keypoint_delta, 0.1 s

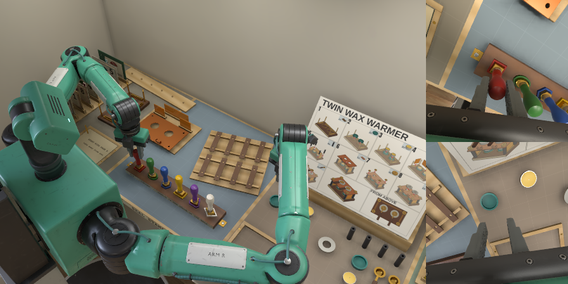R 217 1021 780, 0 100 0, 71 0 -71, 32. L -286 1068 943, 1 100 0, 96 -1 -29, 25. Base. Camera 1166, -1 73 68, 100 1 0

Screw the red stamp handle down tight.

R500500501500500499500500499 L500500500482501490517501512 B500500500
